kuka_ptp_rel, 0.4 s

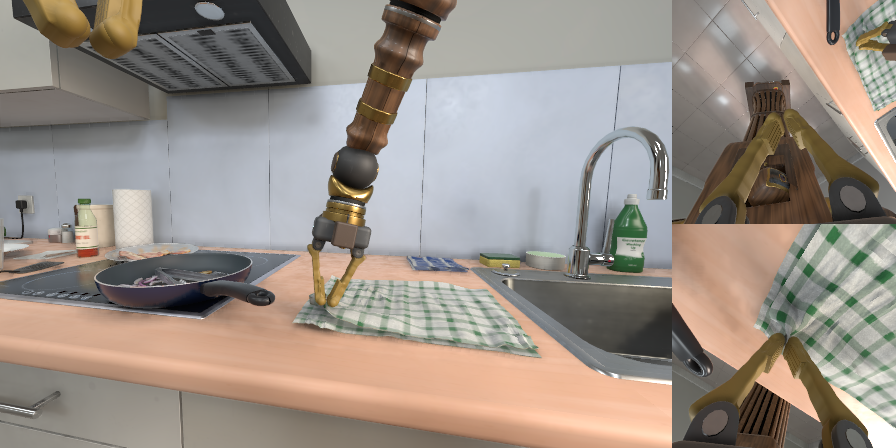R joints 140 14 -10 101 14 -36 5, 476 -328 945, 8 19 -98, -55 -81 -21, 2. L joints 120 6 102 90 -66 -97 102, 363 -63 1193, 9 -11 -99, 21 -97 12, 3. Torso joints 390. Camera 158 -61 1098, 74 -66 -9, -67 -75 1

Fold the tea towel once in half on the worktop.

R: PTP_REL {A1 -0.82, A2 15.51, A3 5.38, A4 -3.28, A5 -2.15, A6 -4.49, A7 -14.02}
R: GRIP(0.0)
L: GRIP(6.5)
